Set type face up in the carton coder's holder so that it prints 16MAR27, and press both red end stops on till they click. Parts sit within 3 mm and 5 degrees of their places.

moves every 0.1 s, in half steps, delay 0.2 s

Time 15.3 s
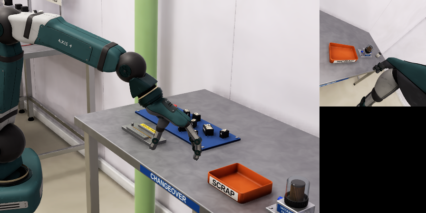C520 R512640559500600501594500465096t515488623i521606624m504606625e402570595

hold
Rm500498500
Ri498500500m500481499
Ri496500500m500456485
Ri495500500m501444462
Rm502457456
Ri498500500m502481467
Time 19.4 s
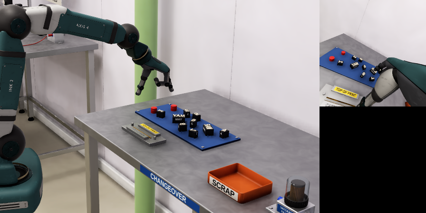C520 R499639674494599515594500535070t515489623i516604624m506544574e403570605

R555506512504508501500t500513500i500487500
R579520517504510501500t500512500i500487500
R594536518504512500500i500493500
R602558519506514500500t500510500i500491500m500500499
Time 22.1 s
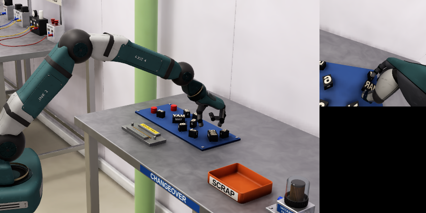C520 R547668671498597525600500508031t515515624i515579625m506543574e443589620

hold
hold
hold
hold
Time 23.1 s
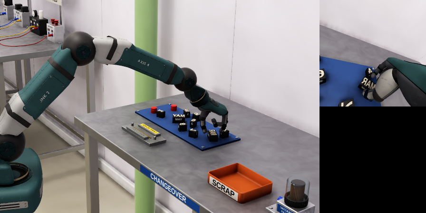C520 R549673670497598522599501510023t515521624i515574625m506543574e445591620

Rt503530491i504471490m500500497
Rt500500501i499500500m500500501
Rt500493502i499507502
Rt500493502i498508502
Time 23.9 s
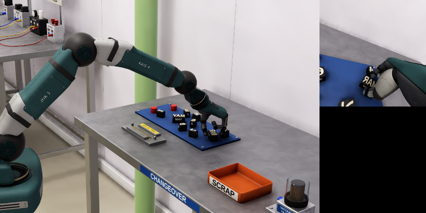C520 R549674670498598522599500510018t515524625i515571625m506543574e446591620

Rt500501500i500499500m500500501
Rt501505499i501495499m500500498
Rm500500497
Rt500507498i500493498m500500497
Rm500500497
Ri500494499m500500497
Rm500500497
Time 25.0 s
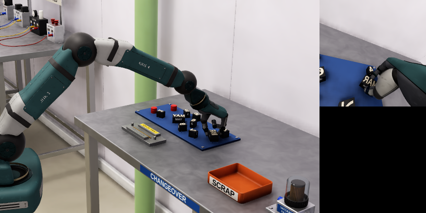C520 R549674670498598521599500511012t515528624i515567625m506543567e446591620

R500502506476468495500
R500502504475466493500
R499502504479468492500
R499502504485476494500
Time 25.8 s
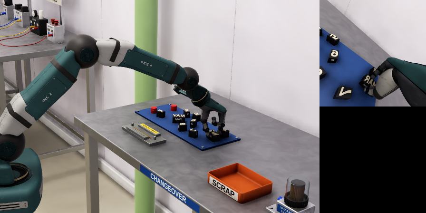C520 R549674670501600499591500542012t515528624i515567626m507543566e447593622

hold
R500492500t500507499i502492498m500501500
R500480500t500511498i502488497m500501499
R496460500t500513497i502486496
R489446502500498500500t501514496m500501498
R468446505
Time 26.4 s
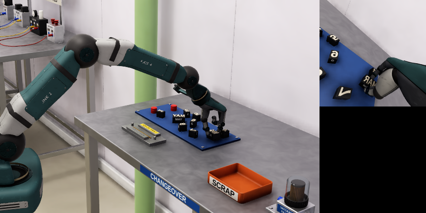C520 R549672670501600499591500541012t515528624i515567625m507544565e446592621

R446456507500496500500m500501498
R419474510502494501500
R403490513501492503500
R394498514501492503500
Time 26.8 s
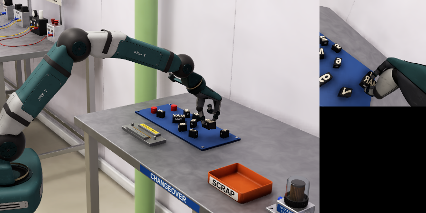C520 R538662672501600499590499544012t515529624i515566625m507545563e437585619

R394500515501490503500
R392502515502490501500
R392508515501490503500
R391514517501488503500
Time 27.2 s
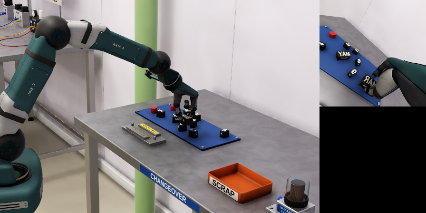C520 R517662674501600501587499550012t515529624i515566625m507545563e422576615

R395520518501488503500
R406524516501488503500
R422524513501490503500
R447518510
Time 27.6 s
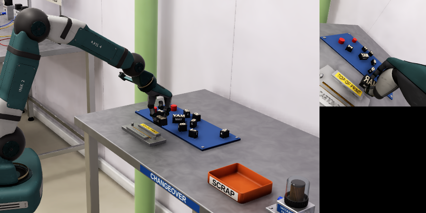C520 R496665677500600502582499557012t515529624i515566625m507545563e411572611

R470510506501496503500
hold
hold
R499500502
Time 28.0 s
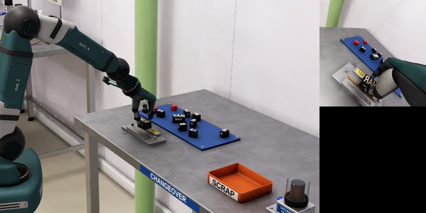C520 R489668678499600502580499559012t515529624i515566625m507545563e408572610

hold
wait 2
R497502501504504501500
R497504501505508504500
R497508501
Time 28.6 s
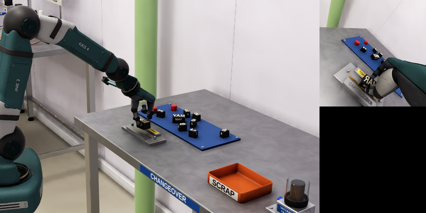C520 R488668679499600503581499559012t515529624i515566625m507545563e408572610

R500512500502502501500
R500514500
R500512500
R500508500
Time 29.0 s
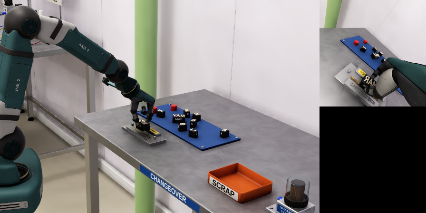C520 R488670679498600505583499556012t515529624i515566625m507545563e409572611

R501508498
R501506498
R500506500
R500504500
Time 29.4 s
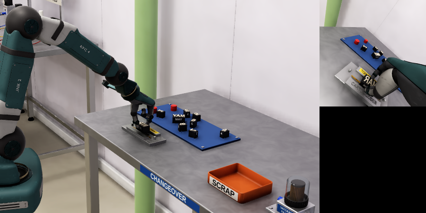C520 R488672679498600505583499556012t515529624i515567625m507545563e409572612

hold
hold
hold
hold
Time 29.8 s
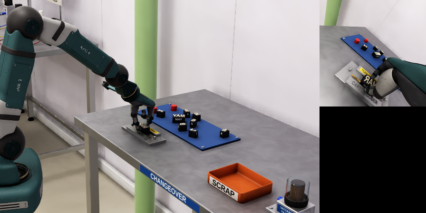C520 R488673679498600505583499556012t515529624i515567625m507545563e410572612

Rt501507499i501493499
R500498500t501500500i500499500
Rt500498500i500502500
R500496500t500496500i500504500
R500490500t500492500i500507500m500499503
R500482500i500507500m500499506
R503468503i500503500
R508460507501502503500t500498500m500500506
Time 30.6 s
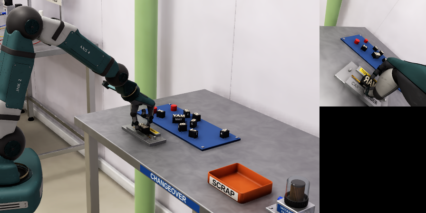C520 R488671679498600505583499556021t515523625i515573626m507545564e409572611

R523464524503506503500m500500506
R539480543504510506500
R556494562507512509500
R565498572507514511500
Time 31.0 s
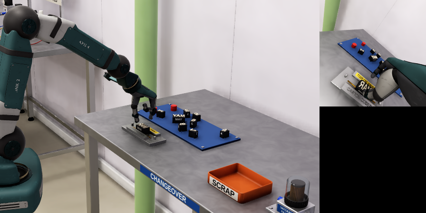C520 R491664682496600506584500554025t515520625i515574626m507544572e411572613

R570500576508516512500m500500501
R572502576509518510500
R572504576509518510500
R571506578509518510500
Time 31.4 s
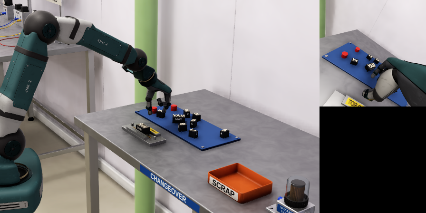C520 R506664699488599513590505544025t515520625i515574626m507544574e424580624

R571512578509518510500
R570516576510518508500
R561518566508516507500
R550518555507512505500
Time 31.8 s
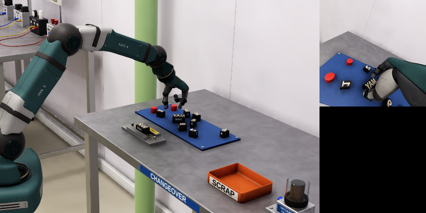C520 R521666715483596520594510533025t515520625i515574626m507544574e438593636

R533514536505508504500
R519508518
R506502507503502499500
R502500501
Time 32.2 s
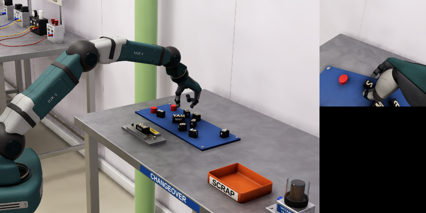C520 R528669723480595524595513527025t515520625i515574626m507544574e445604643

hold
hold
hold
R501506498t500506500i500494500
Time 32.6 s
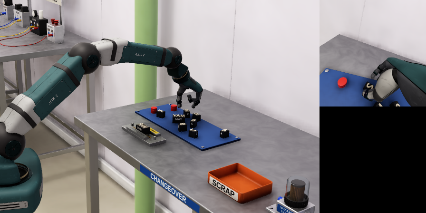C520 R529669723481595525596512527025t515520625i515574626m507544574e445604643

R501512496
R502522494i500494500
R501526496498498499500t500505500i500493500
R501524498t500504500i500494500
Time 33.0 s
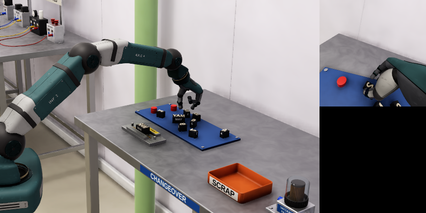C520 R529672723481595524596512527016t515525625i515568626m507544574e445604642

R499520497t500504500i500493500
Rt500505500i501493500
Rt500505500i501493500
R502500501t500505500
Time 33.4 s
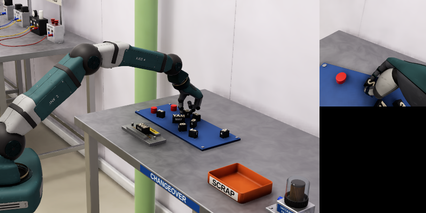C520 R529675722481595523595512528008t515530625i515561626m507544574e446605643

Rt501504499i501495498
R500502500t501507498i501492497m500500497
R500502500502504501500
R499502497509514504500t500510498i501491498m500500497
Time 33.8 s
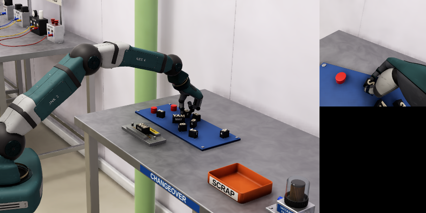C520 R529675722481595524595512528007t515530625i516559626m507544573e446605643

R500502496519528505500t500509498m500500497
R498504493530538505500
R499506491539542504500m500500497
R497506490540538502500
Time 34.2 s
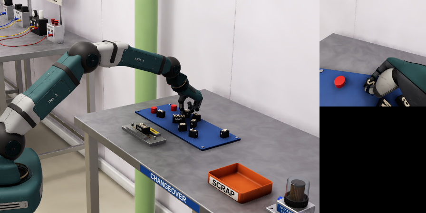C520 R529675722484591538598512513006t514530625i516559626m507544570e444601641

R497506492533530502500t502509498m500500497
R498504495521518501500
Rm500500497
R500506500
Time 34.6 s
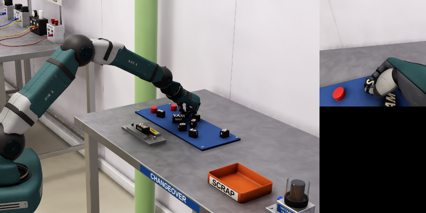C520 R529675722494579561599512494006t515531625i516559626m507544567e441596638

hold
Rt501507498i501493498
Rt500502499i500498499
R499504502t500499500i500501500m500500501
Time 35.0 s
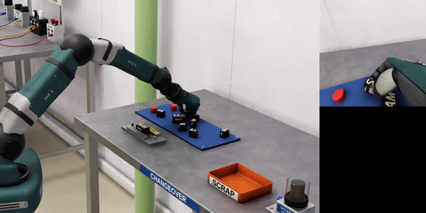C520 R529675722494579561599512494006t515530625i516559626m507544565e441596638

R499502502t500497500i500504500
R499500502t500495500i499505500
R499494502t500488500i499514499m500500502
R499486502500498500500t500493499i499511499m500500503
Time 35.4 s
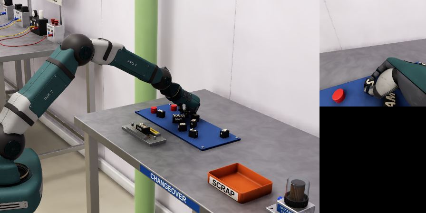C520 R529675722494579561599512494011t515527625i515562626m507544566e441596638

R499474502496492494500t500498499i500507499m500498505
R499466502490484488500i500501500m500498505
R499472504479470477500t500502500m500500505
R496484505470456467500m500501504
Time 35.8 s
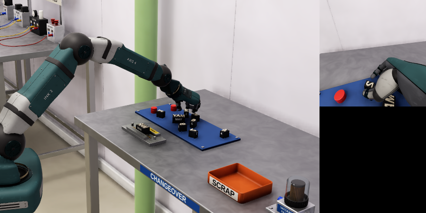C520 R529670722494582556600506501020t515522624i515572625m507542571e440595637

R495494507464448461500m500501502
R495496507461444455500
R493498506458442452500
R491498507458442452500
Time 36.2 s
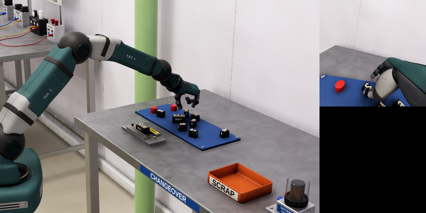C520 R529669722501594535593486533020t515522624i515572626m507543574e439594637

R491500507456442451500
R492500505456444451500
R490502505457444450500m500500501
R490502505457446450500
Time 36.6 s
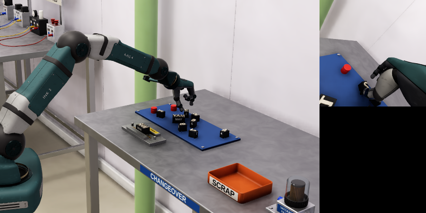C520 R528669722525596510564476573020t515522624i515572626m507543574e437594638

R490504503457446450500
R491504501459448450500
R491504501464454454500
R493502502470464461500
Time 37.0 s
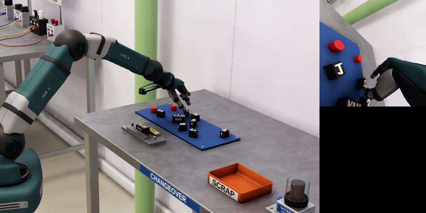C520 R527669722556583498524486596020t515522624i515572626m507543574e435593639

R496502500479476475500
R498502499488488487500
hold
hold
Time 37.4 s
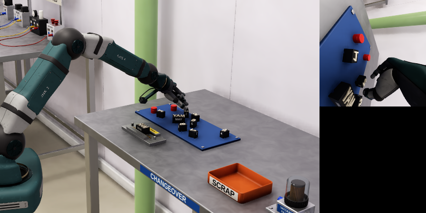C520 R527669722572569498503500600020t515522624i515572626m507543574e434592639

R501500498500500500500
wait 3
R497508501501500498500
R497518501501498498500
R497524501
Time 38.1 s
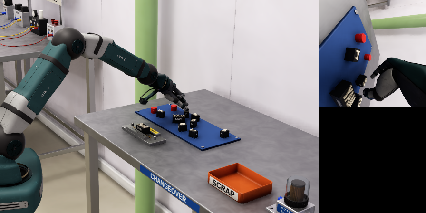C520 R527670722573569498503500600020t515522624i515572626m507543574e434592639

R500524500
R500516500
hold
hold
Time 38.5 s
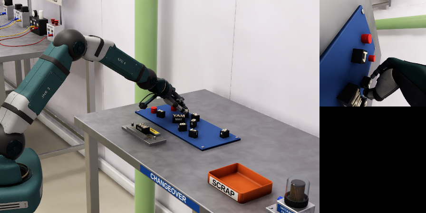C520 R527674723573568498502500600020t515522624i515572626m507543574e435593640

hold
Rt500504500i500494500
hold
Rt500504500i500494500
Rt500504500i501494500
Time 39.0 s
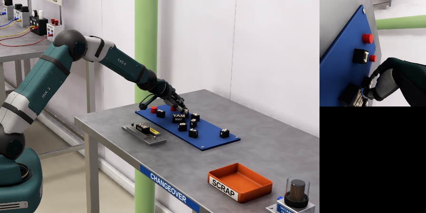C520 R527674723573568498502500600015t515525624i515567626m507543574e435593640

Rt500499500i500498500
Rt500504499i501494498m500500498
Rm500500497
Rt501507499i501494499m500500497
Rm500500497
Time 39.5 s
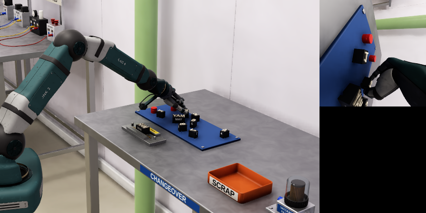C520 R527674723573568498502500600014t515525624i515565625m507543574e435593640

Rm500500497
Rt500505499m500500497
hold
R502500501500504506500
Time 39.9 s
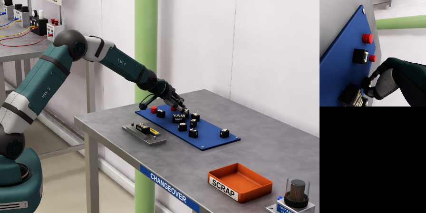C520 R527674723573568498502500600013t515526624i515565626m507543570e435593640

R504498501501510520500m500501499
R506498502502520533500
R506498502504526540500
R507496503507532543500
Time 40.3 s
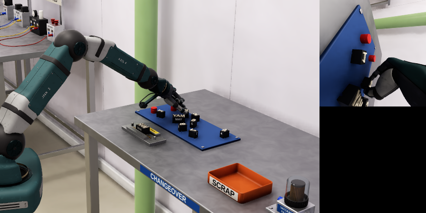C520 R527674723564577494509500600014t515526624i515565626m507544568e436595641

R507496503508536541500
R507498503511538538500
R508498501513540535500
R508498501515542534500
